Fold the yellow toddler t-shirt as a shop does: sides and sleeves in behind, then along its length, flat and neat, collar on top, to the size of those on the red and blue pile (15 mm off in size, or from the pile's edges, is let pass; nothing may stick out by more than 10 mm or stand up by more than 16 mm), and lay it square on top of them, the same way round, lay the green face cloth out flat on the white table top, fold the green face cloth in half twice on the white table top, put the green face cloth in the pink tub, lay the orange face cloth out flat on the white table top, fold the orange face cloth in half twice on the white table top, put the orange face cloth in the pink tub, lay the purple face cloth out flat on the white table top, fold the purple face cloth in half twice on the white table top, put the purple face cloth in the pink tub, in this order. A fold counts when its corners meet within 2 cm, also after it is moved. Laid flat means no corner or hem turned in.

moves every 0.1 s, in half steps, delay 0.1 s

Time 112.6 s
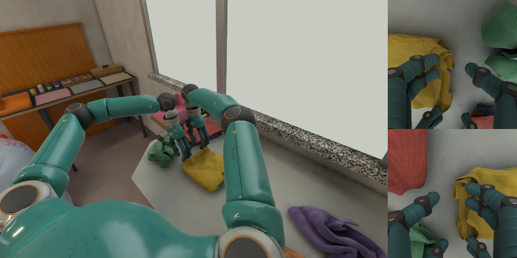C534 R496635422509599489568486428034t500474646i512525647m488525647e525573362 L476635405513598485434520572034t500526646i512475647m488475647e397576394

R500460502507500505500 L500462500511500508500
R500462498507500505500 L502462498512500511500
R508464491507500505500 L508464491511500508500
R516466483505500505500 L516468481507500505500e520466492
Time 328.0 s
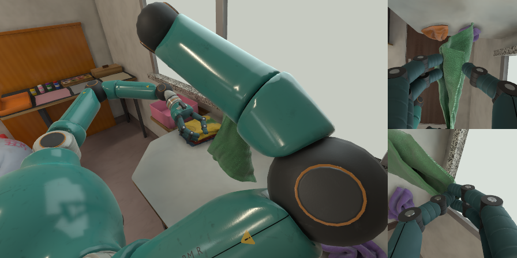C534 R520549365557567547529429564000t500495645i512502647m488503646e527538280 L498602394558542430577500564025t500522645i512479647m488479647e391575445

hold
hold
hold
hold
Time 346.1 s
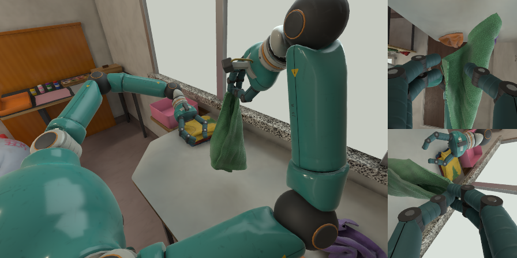C534 R523549365472567569489426566000t500495646i512501646m488503646e541580298 L496605394541546421589500547031t500525646i512477647m488477647e399565442

R498498500
hold
hold
hold
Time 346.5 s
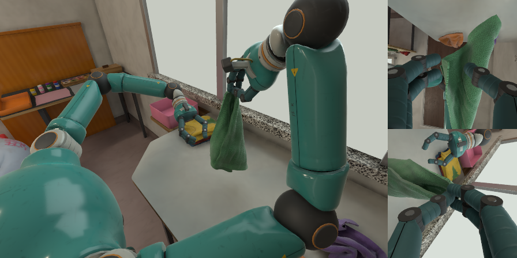C534 R523548365473567569489426566000t500495646i512501646m488503646e541580298 L496605394541546421588500547031t500525646i512477647m488477647e399565442

hold
hold
hold
hold
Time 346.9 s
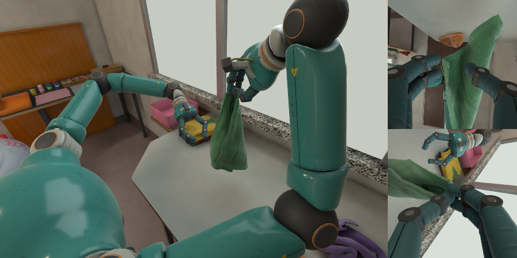C534 R523548365473567569489426566000t500495646i512501646m488503646e541580298 L496605394541546421588500547031t500525646i512477647m488477647e399565442

hold
hold
hold
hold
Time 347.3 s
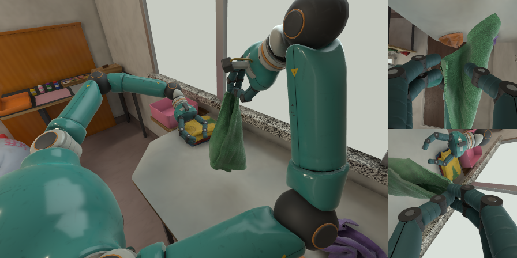C534 R523548365473567569489426566000t500495646i512501646m488503646e541580298 L496605394541546421588500547031t500525646i512477647m488477647e399565442

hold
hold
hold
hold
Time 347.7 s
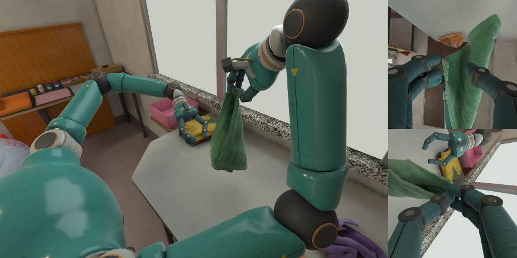C534 R523548365473567569489426566000t500495646i512501646m488503646e541580298 L496605394541546421588500547031t500525646i512477647m488477647e399565442

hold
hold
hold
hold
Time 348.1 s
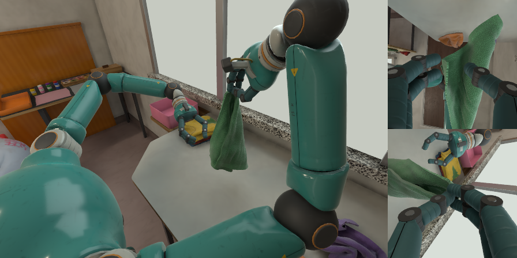C534 R523548365473567569489426566000t500495646i512501646m488503646e541580298 L496605394541546421588500547031t500525646i512477647m488477647e399565442

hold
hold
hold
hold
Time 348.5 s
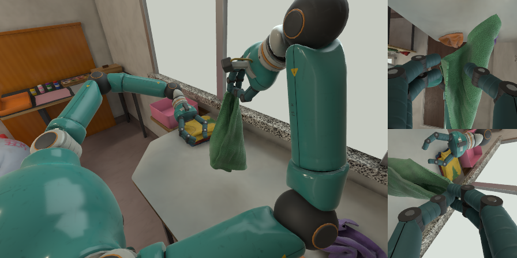C534 R523548365473567569489426566000t500495646i512501646m488503646e541580298 L496605394541546421588500547031t500525646i512477647m488477647e399565442

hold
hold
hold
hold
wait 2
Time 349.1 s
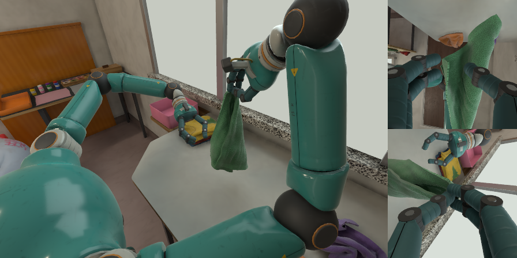C534 R523548365473567569489426566000t500495646i512501646m488503646e541580298 L496605394541546421588500547031t500525646i512477647m488477647e399565442

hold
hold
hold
L504496491498506500500
L508494481494510499500
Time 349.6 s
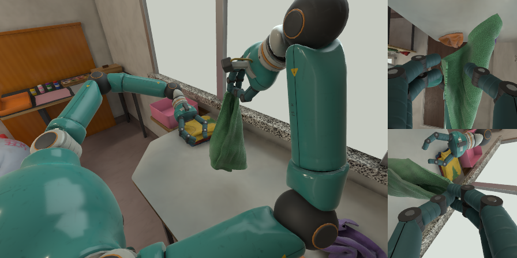C534 R523548365473567569489426566000t500495646i512501646m488503646e541580298 L496605394541546421588500547031t500525646i512477647m488477647e399565442

L513492476494512499500
L514492472494516499500
L517490467493518496500
L517490467493518496500
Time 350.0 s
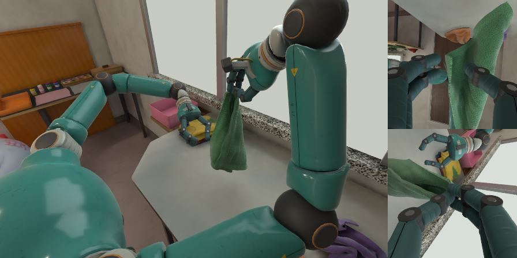C534 R523548365473567569489426566000t500495646i512501646m488503646e541580298 L499604389534542416593501538031t500525646i512477647m488477647e406567441

L517488467493516496500
L514490468492516498500
L511492474494514499500e537500487
L510494480494510499500e527498489
